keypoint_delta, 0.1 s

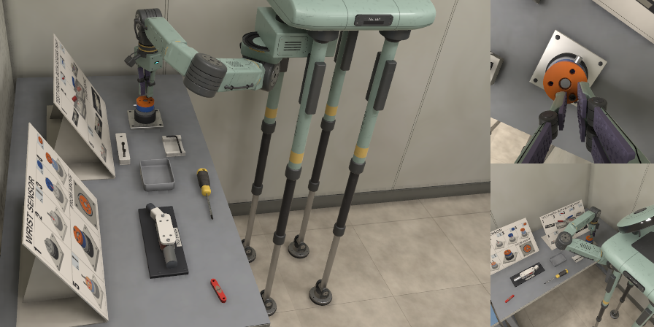R -212 968 1683, 0 100 0, -71 0 71, 13. Base. Camera 1075, 7 59 81, 99 -11 0

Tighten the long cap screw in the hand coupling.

R501507499506500509495500493 B500500500
